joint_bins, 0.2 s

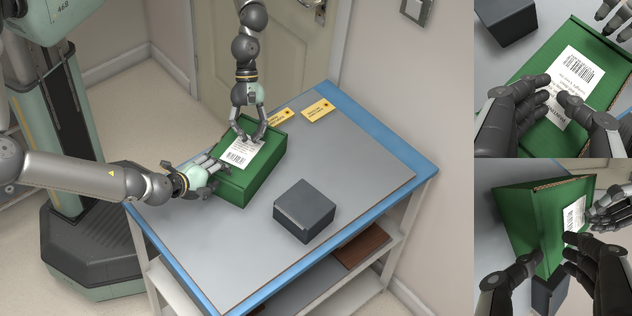R joints 73 44 -114 92 -7 17 52, 547 -51 896, 17 80 -57, -1 58 82, 23, tips 0 -21 145, 23 20 146, 0 20 146, -23 20 147. L joints 41 48 -61 105 -47 -22 155, 548 105 902, 36 -49 -79, -81 -58 -1, 8, tips 0 14 145, 23 -12 146, 0 -12 147, -23 -12 146. Torso joints 827. Base. Camera 1091 -815 2137, -33 53 -78, 85 53 0

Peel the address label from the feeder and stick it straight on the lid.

124 126 128 124 130 129 126 47 128 128 128 128 128 128 128 128 128 128 128 128 130 123 128 129 126 123 132 16 128 128 128 128 128 128 128 128 128 128 128 128 128 128 128 128
